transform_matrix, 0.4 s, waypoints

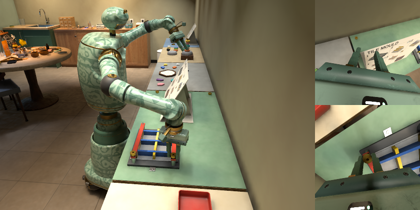R 352 -711 64, 0 -1 -100, -90 44 0, 25. L 555 48 333, 47 -43 -77, -67 -74 0, 40. Base. Camera 221 -1408 652, 9 89 -45, 99 -11 -2
right matrix: -0.443 -0.897 -0.003 0.352 -0.897 0.443 -0.011 -0.711 0.011 -0.002 -1.000 0.064; gripper: 0.025
left matrix: 0.570 -0.672 0.472 0.555 -0.518 -0.740 -0.428 0.048 0.637 0.000 -0.771 0.333; gripper: 0.040
base: 0.000 0.000 0.000

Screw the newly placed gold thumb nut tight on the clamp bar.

right matrix: -0.974 -0.228 0.005 0.354 -0.228 0.974 -0.007 -0.711 -0.004 -0.008 -1.000 0.065; gripper: 0.019
left matrix: 0.571 -0.673 0.471 0.556 -0.518 -0.740 -0.429 0.049 0.637 0.001 -0.771 0.333
